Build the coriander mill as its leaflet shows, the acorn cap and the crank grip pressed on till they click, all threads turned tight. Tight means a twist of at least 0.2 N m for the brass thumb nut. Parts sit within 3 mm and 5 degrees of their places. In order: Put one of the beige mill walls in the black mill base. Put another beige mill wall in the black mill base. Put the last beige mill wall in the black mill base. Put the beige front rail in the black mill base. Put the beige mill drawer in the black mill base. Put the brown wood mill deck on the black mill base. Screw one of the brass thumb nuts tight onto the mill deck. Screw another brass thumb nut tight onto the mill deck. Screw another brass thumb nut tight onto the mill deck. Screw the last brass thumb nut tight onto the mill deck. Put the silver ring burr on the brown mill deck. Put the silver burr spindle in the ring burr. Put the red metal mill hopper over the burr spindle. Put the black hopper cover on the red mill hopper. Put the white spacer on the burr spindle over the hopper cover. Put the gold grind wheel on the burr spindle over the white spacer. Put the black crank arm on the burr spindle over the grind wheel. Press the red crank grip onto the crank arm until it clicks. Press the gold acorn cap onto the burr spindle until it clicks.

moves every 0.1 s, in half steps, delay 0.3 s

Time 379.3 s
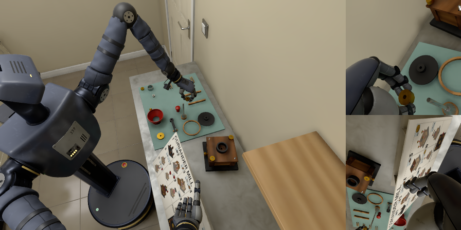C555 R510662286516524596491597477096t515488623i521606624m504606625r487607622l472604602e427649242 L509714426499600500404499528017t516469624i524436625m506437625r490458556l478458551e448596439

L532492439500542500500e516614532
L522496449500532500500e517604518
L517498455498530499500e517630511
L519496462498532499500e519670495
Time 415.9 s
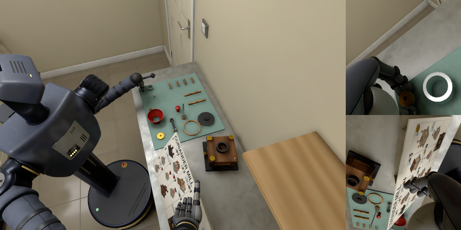C555 R510662287516524596491597477096t515488623i521606624m504606625r487607622l472604602e427650242 L429749485501600500530500404022t515474624i524437626m506437626r490460566l478460559e367717421

Lt500491498i499503499m500504498r500500499
Lt501484496i498505498m500507497r500500497l500500497
Lt501486496l501500497
L500498500t501486497i499506498m500508497r500500497
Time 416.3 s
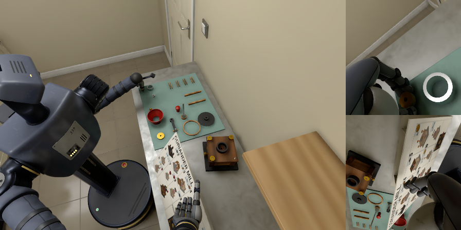C555 R510662287516524596491597477096t515488623i521606624m504606625r487607622l472604602e427650242 L429749485501600500530500404020t515474625i524440626m506439626r490460566l478460559e367717421

L500486500i499507498r500500497l501499498
L502472501l501499498
L512454497500506500500m499508497r500500497l500500498
L527436491500516500500i499506498r500500497l500500498e508488536
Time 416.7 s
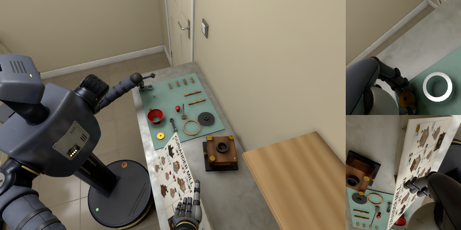C555 R510662287516524596491597477096t515488623i521606624m504606625r487607622l472604602e427650242 L429748485500600500530500404018t515472624i524440626m507439626r490460562l479460556e367717421

L553422483500530500500e517482553
L580416475499542502500t501486496r500499497l500499498e537482567
L592418472499550502500e547480569
L597424469500554500500t501485496l500499498e556476568
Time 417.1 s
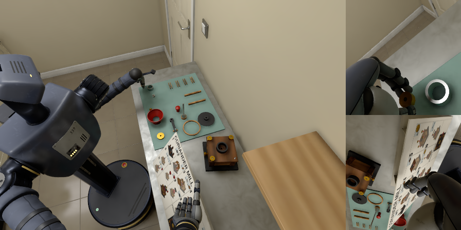C555 R510662287516524596491597477096t515488623i521606624m504606625r487607622l472604602e427650242 L434737483501600500521500402018t515472625i524440626m506439626r490460559l479460554e369716426

L600430469500554500500t502484495i499507497m500509496r499499499e561476565
L597436469500554500500t502482495i499508497e566474559
L584452474500546500500m500510496r499498499e556478546
L566472480498536499500e542484530
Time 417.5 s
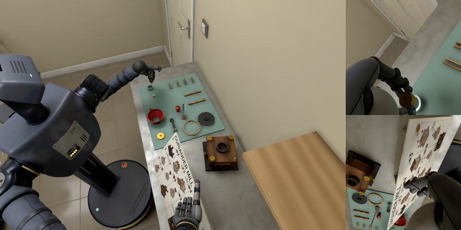C555 R510662287516524596491597477096t515488623i521606624m504606625r487607622l472604602e427650242 L454719477500600500483500401017t515472625i524440626m506439626r490459557l478459552e378711441

L545492487500526497500
L526504492500516497500
L511506496
hold
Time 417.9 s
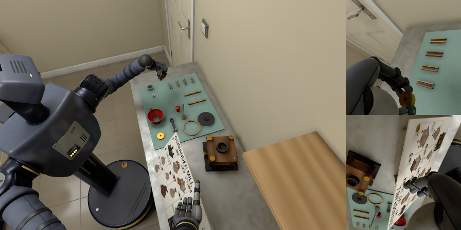C555 R510662287516524596491597477096t515488623i521606624m504606625r487607622l472604602e427650242 L471711472500600500453500412017t516472625i525440625m507439626r490457556l478458551e391706451

L500500500
hold
L500496500
L501482498
L506468492500502500500
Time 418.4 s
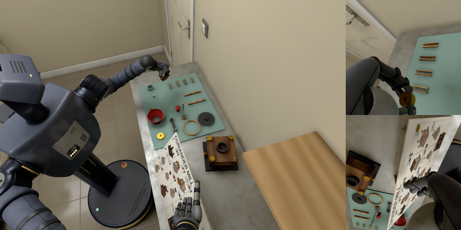C555 R510662287516524596491597477096t515488623i521606624m504606625r487607622l472604602e427649242 L474712471500600500449500414017t516472625i525440625m507439626r490457556l478458551e392706452

L524466466500508500500e534480524
L544472436500512500500e541456542
L562480414500514500500e557446547
L569490401499516502500e579454535
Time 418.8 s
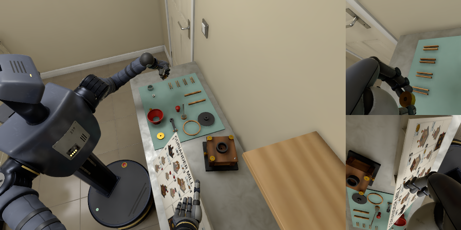C555 R510662287516524596491597477096t515488623i521606624m504606625r487607622l472604602e427649242 L475707469501600500448500415017t516472625i525440625m507439626r490457556l478458551e394705453

L572496397499516502500e593462521
L572498397500516500500e597460515
L574498398498518499500e598450510
L573500399498518499500
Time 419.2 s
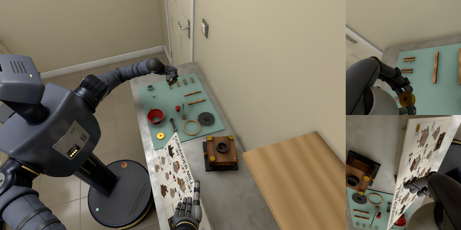C555 R510662287516524596491597477096t515488623i521606624m504606625r487607622l472604602e427650242 L488704450500600500438500421017t516472625i525440625m507439626r490457556l478458551e407696461

L562502414498514499500
L549502429498512499500
L544502436498512499500
L544502440496510499500
